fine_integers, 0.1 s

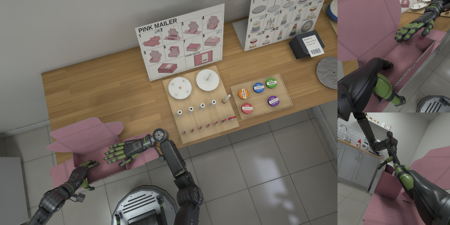R 458 -131 21, -20 63 -75, 14 78 61, 30, tips 55 104 74, 27 143 96, 5 153 102, -18 145 97, -38 125 82. L 433 31 29, -23 -25 -94, -91 39 12, 96, tips 16 9 122, 21 -106 124, 4 -107 125, -12 -108 122, -28 -104 102. Base. Camera 381 -335 1050, 21 -8 -97, -35 -94 0
45789,-13129,2081,-1015,-27340,-9705,2954,5524,10378,7410,2690,14344,9635,478,15320,10167,-1806,14451,9744,-3838,12503,8233,43347,3078,2911,15616,-23285,1101,9600,1578,864,12228,2099,-10567,12422,415,-10664,12514,-1240,-10758,12171,-2790,-10424,10228,0,0,0

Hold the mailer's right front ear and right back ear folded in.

45037,-13361,-61,-231,-27970,-9606,2961,5528,10371,7417,2687,14346,9631,483,15321,10163,-1744,14508,9821,-3996,12276,8511,43152,3341,1906,15603,-22934,620,9600,1514,843,12230,2092,-10569,12439,378,-10666,12523,-1757,-10585,12181,-2790,-10484,10221,-8,6,0
